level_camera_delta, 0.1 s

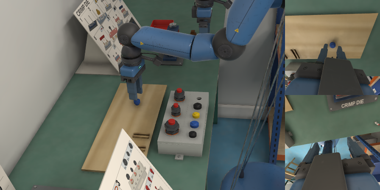R 174 727 1461, 0 100 0, 21 0 98, 94. L -92 809 1226, 0 100 0, 40 0 92, 32. Base. Camera 857, -5 55 83, 100 8 0

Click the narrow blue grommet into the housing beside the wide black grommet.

R500500500 L501504500 B500500500
